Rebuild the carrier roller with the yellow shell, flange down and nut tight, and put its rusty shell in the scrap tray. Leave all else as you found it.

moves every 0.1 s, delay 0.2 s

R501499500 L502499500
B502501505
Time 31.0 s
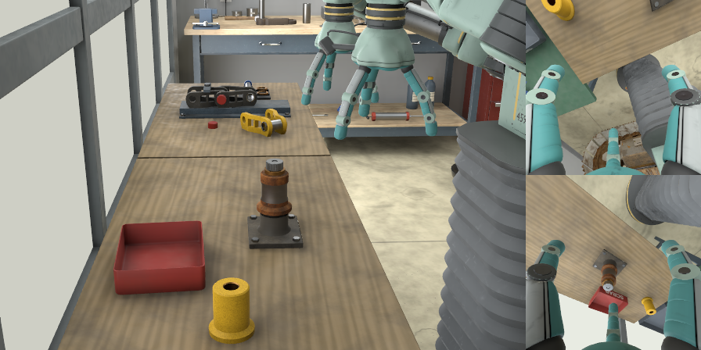C520 R539574588500600500512500401142t500418647i571541647m429541647e565532651 L546566503500600500487500599142t500582647i571459647m429459647e578522442

B506502518
B513504536
R500499496 L499500496 B518506552
B523509564
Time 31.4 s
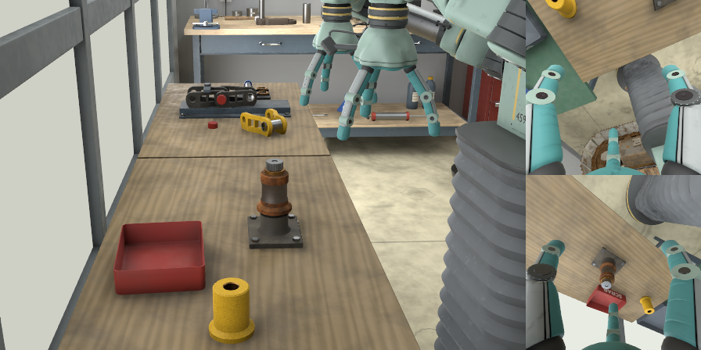C520 R537574585500600499516500401142t500418647i571541647m429541647e562532649 L547566500500600499484501599142t500582647i571459647m429459647e579522440

R500499496 B524510570
B525510570
B522508563
B518507552
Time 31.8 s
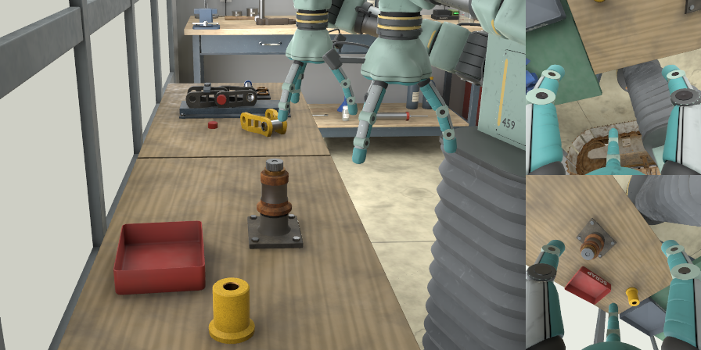C520 R522574557501600500533500406142t500418647i571541647m429541647e537532627 L547567475500600500467500594142t500582647i571459647m429459647e590522425

B512505536
B506502518
hold
hold
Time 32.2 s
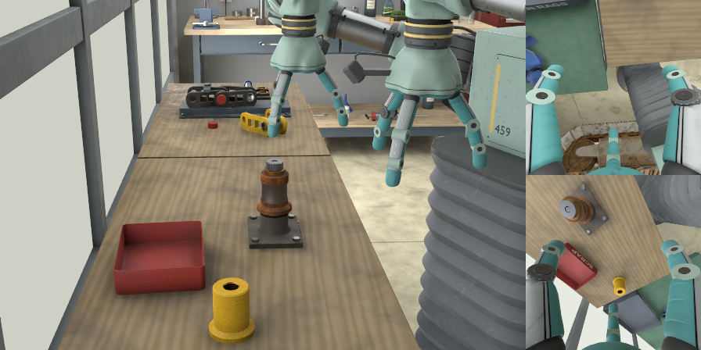C520 R516574536500600500546500411142t500418647i571541647m429541647e519532606 L552566458500600500454500589142t500582647i571459647m429459647e602522413

hold
hold
hold
hold
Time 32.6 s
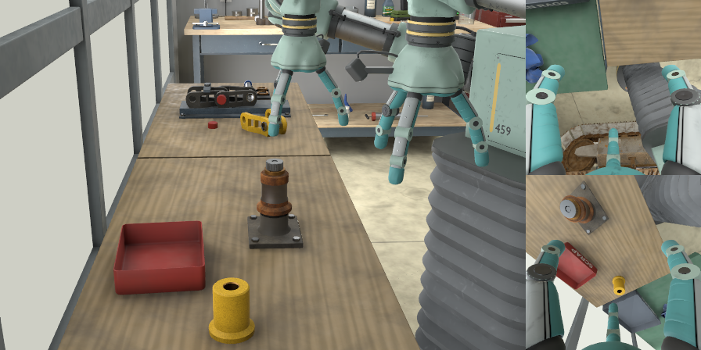C520 R516574537500600500546500411142t500418647i571541647m429541647e518532605 L552566459500600500454500589142t500582647i571459647m429459647e603522412

hold
hold
hold
hold
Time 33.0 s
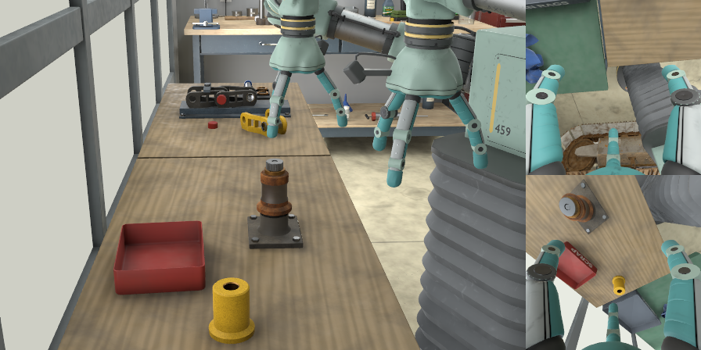C520 R516574536500600500546500411142t500418647i571541647m429541647e518532605 L551566458500600500454500589142t500582647i571459647m429459647e602522412

hold
hold
hold
hold
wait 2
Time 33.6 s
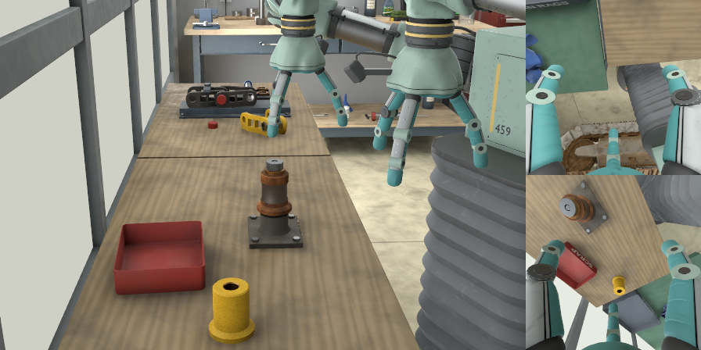C520 R516574536500600500546500411142t500418647i571541647m429541647e518532605 L552566459500600500454500589142t500582647i571459647m429459647e602522412

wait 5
R501501504500506500500t500507500i494497500m506497500 L503499499
R500504508500512500500t500512500i490494500m510494500 L504499498
R498508514500517500500t500511500i490494500m510494500 L505499497
R496511518500519500500t500509499i491495499m509495499 L506499497
R495515524500519500500t500506500i491495500m509495500 L507499496
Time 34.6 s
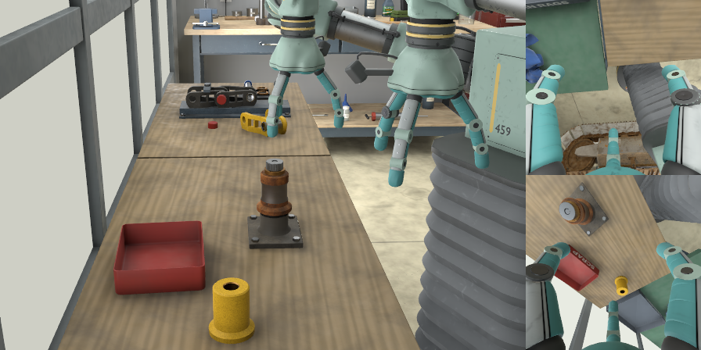C520 R515575538500600500539500408129t500427647i563536647m437536647e518532605 L552566458500600500454500589142t500582647i571459647m429459647e603522412

R493518528500520500500t500505500i490495500m510495500 L508499495
R492521533500520500500t500505500i490494500m510494500 L509498494
R492523536500520500500t500507500i490494500m510494500 L510498493
R491524537500519501500t500508500i490494500m510494500 L510499493
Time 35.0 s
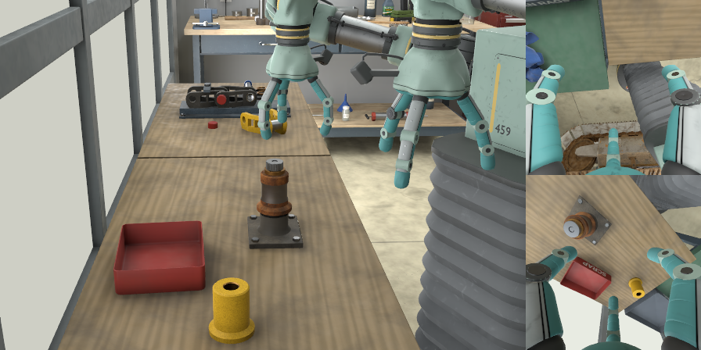C520 R513580545501600500519500402107t500436647i552530647m448530647e519537612 L554566457500600500454500589142t500582647i571459647m429459647e604522411

R492524538501519500500t500508500i490494499m510494499 L510499493
R492523536501519501500t500508500i490494495m510494495 L510499493
R492522533501520500500t500508500i490494491m510494491 L509499493
R493518528500520500500t500509500i489494487m511494487 L508499494
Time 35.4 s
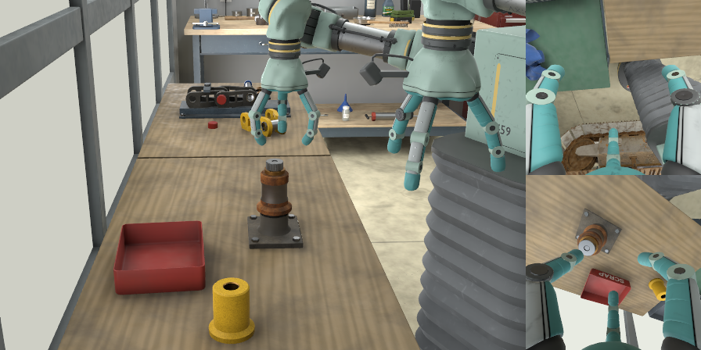C520 R510588557500600500498500400082t500445647i540523646m460523646e524543623 L556566455500600500454500589142t500582647i571459647m429459647e607522409

R495515524500520500500t500511495i496498494m504498494 L507499495
R496511519500520500500t500512492i497498495m503498495 L506499496
R498508514500518501500t500512489i498499498m502499498 L505499497
R499504508500513501500t500511493i496498497m504498497 L504499498
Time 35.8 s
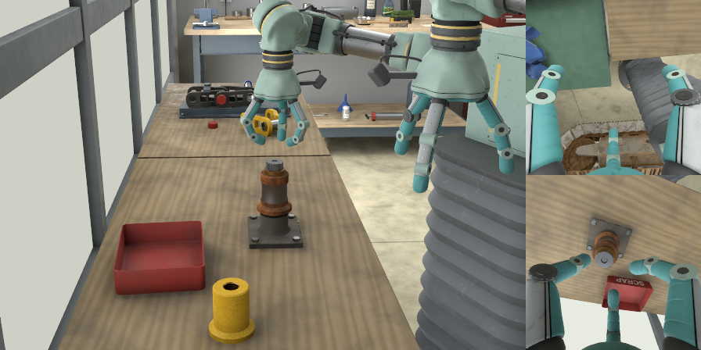C520 R508594566500600500476500403057t500458644i529517635m471517635e528548631 L558566453500600500454500589142t500582647i571459647m429459647e610522407

Rt500513497i487492492m513492492
R501500501500503500500t500498501i500500499m500500499
Rt500499497i502501501m498501501
Rt500496497i506504503m494504503
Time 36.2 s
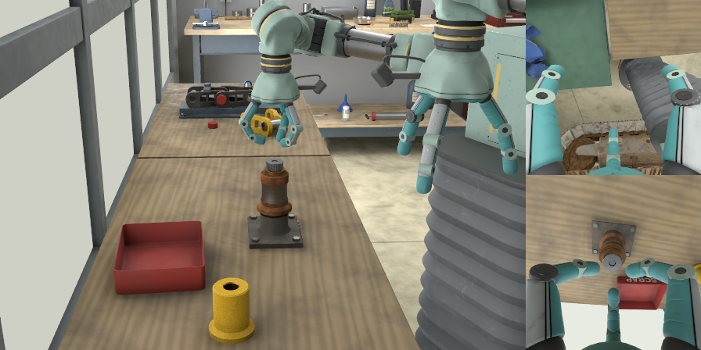C520 R507596569500600500463500407035t500473636i521512630m479512630e530550634 L559566452500600500454500589142t500582647i571459647m429459647e611522407

hold
Rt500500499i502501501m498501501
hold
hold
hold
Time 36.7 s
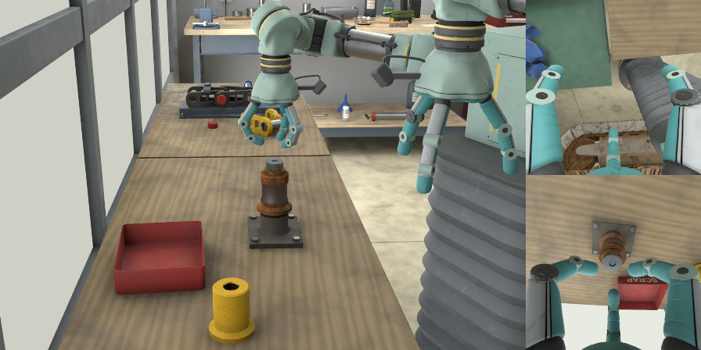C520 R507596569500600500462500407046t500469633i527516633m473515633e530550634 L559566452500600500454500589142t500582647i571459647m429459647e611522407

hold
R503497499 L503498499
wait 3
L502499500
R501498500
hold
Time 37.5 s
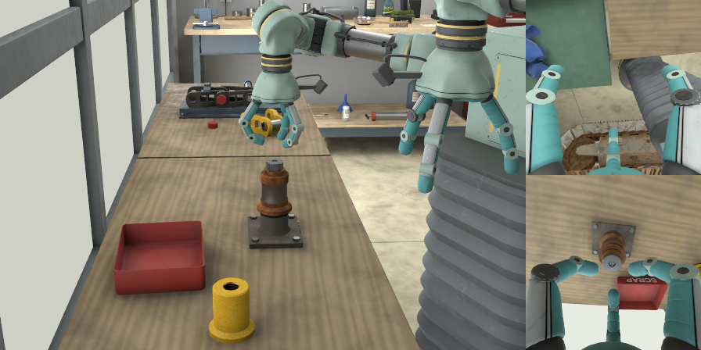C520 R507596569500600500462500407046t500469633i527516633m473515633e530550634 L559566452500600500454500589142t500582647i571459647m429459647e611522407

R501502500500501500500
R500511500500503500500
R499520501500504500500
R499527501500506500500
R499528501500506500500
R500527500500506500500
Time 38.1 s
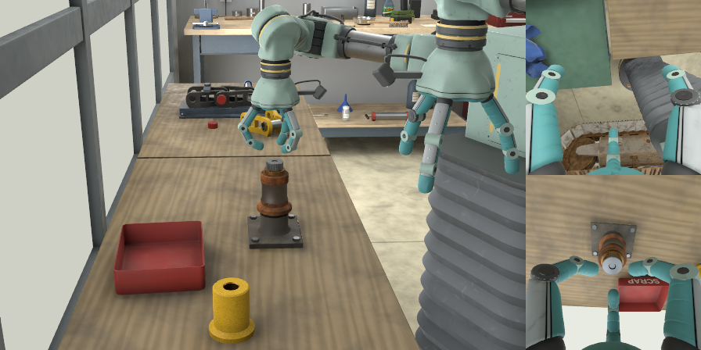C520 R507600569500600500460500408046t500469633i527516633m473515633e530551634 L560566452500600500454500589142t500582647i571459647m429459647e611522407

R501521500500505501500
hold
R502505500500502501500
hold
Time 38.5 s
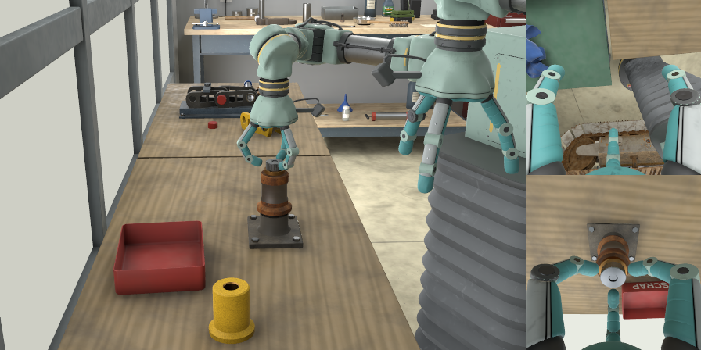C520 R506608569500600500454500411046t500469633i527516633m473515633e531555635 L559566452500600500454500589142t500582647i571459647m429459647e611522407

hold
hold
R502498500t500502500i497498500m503498500
Rt500510500i490494500m510494500
R503498500500499500500t500510500
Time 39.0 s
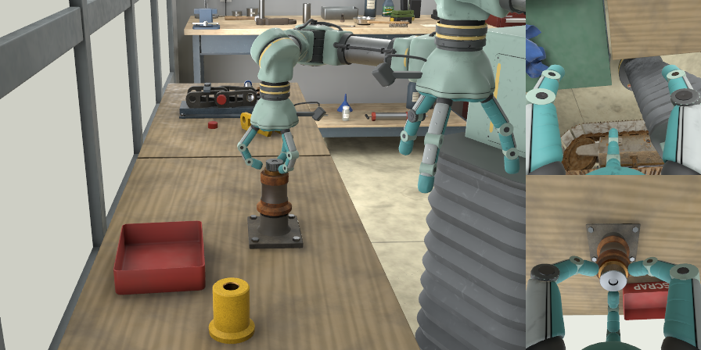C520 R506609569500600500453500412046t500469633i527515633m473515633e531556635 L560566452500600500454500589142t500582647i571459647m429459647e611522407

Rt500505500i495497500m505497500
R502499500t500502498i495497497m505497497
R502499500500499500500t500510492i484490488m516491488
Rt500515490i479487483m521488483
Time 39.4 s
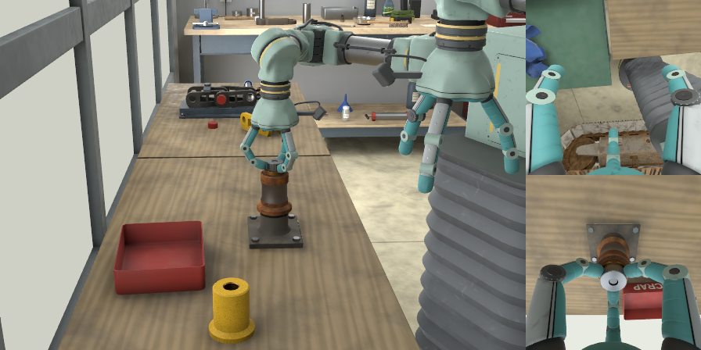C520 R507609569500600500454500411033t500476634i521512634m479512634e531556635 L560566452500600500454500589142t500582647i571459647m429459647e611522407

R502498500500498500500i479487483m521488483
R502498500500495500500i480488485m520489486
R502498500500491500500t500513492
R502498500500485500500
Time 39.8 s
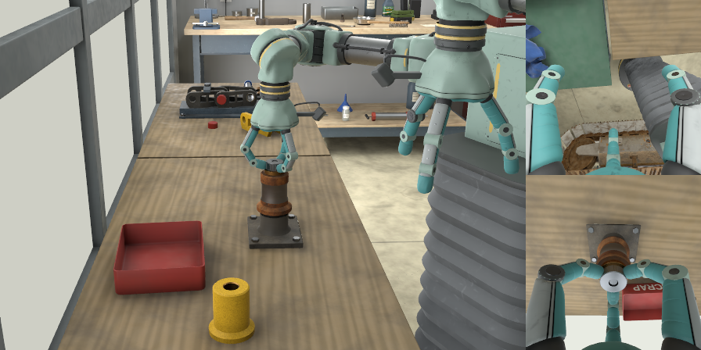C520 R507609569500600500455500411030t500477632i520512632m480511632e531556636 L559566452500600500454500589142t500582647i571459647m429459647e611522407

R502498500500479500500t500514491i480487484m521488484
R502498500500473500500t500516490i477485482m523487482
R502498500500466500500t500518488i475484478m526486479
R502498500500458500500t500519487i474483477m527485477e499493498
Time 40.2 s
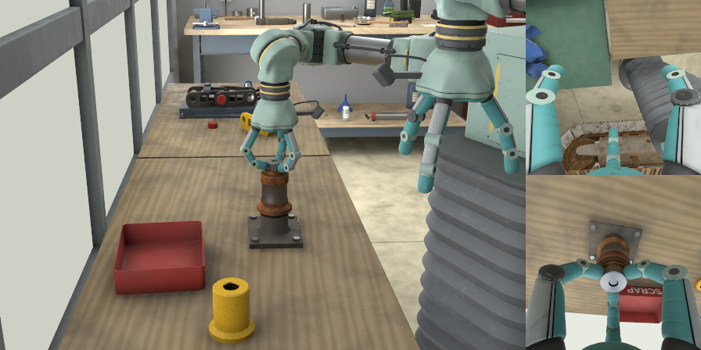C520 R507609569500600500470500405030t500477632i520512632m480511632e531556635 L559566452500600500454500589142t500582647i571459647m429459647e611522407

R502498500500450500500
R502497500500440500500
R502498500500431500500t500519488m526486478
R502498500500426500500t500518488i475484478
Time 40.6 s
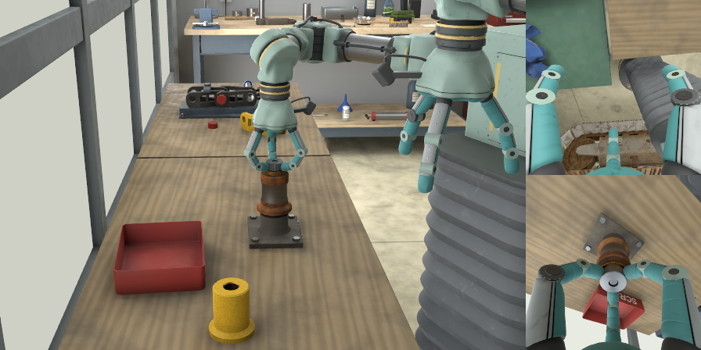C520 R507609569500600500515500401030t500477632i520512632m480511632e531554635 L559566452500600500454500589142t500582647i571459647m429459647e611522407

R502498500500423500500
R502498500500422500500
R502498500499422500500
R502498500499422500500i476484479m526487480e500490498
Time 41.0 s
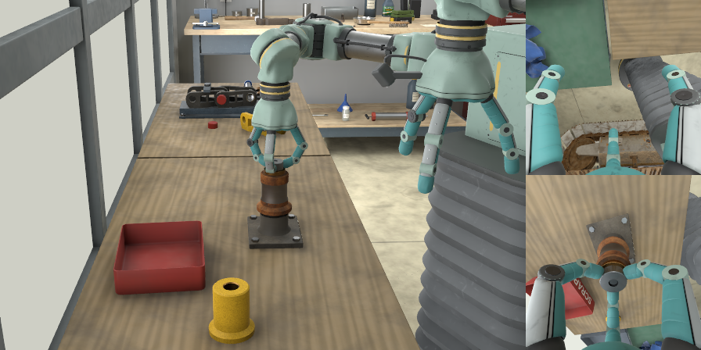C520 R507609569500600501581500442030t500477632i519512632m480511632e531552635 L560566452500600500454500589142t500582647i571459647m429459647e611522407

R502498501500422500500
R502498500500422500500
R502498500500422500500
R501498500500422500500
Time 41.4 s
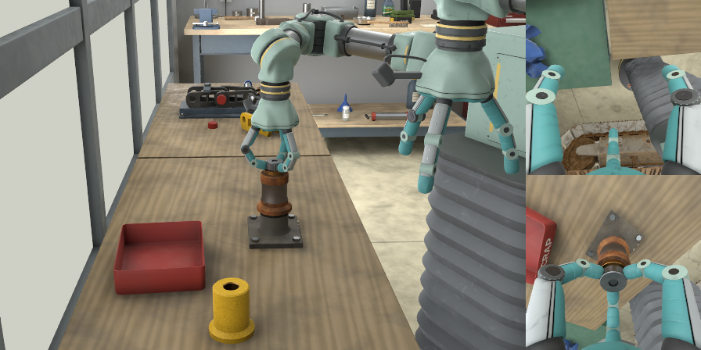C520 R507609569500600500598500522030t500477632i520512632m480511632e531550636 L559566452500600500454500589142t500582647i571459647m429459647e611522407

R501498501500422500500
R501498500500421500500
R501498500500421500500
R501498500500422500500
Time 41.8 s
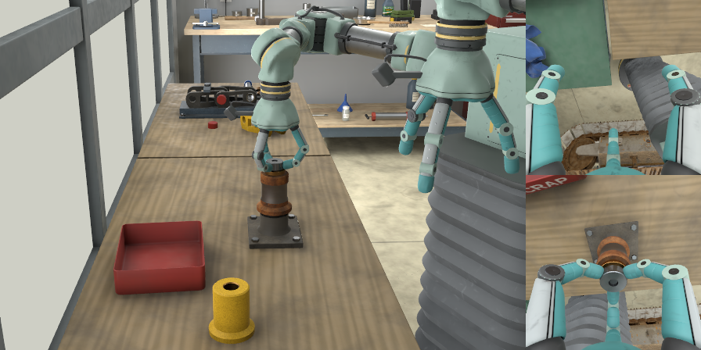C520 R507609569500600500548500588030t500477632i520512632m480511632e532548635 L560566452500600500454500589142t500582647i571459647m429459647e611522407

R501498500500422500500e499492498
R501498500500422500500
R501498500500422500500
R501498500500422500500
